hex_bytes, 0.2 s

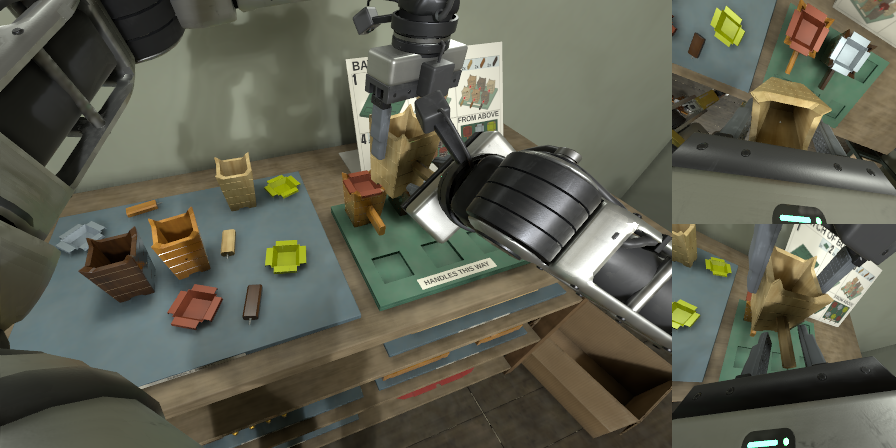R 124 249 337, -4 52 86, 69 -61 40, 38. L 94 225 391, -1 100 0, 87 1 50, 71. Base. Head 26 45. Camera 1339, 0 71 71, 100 0 0

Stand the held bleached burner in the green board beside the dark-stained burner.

7FA8027F87F97987D1FFF800800800800800800724800800800800800
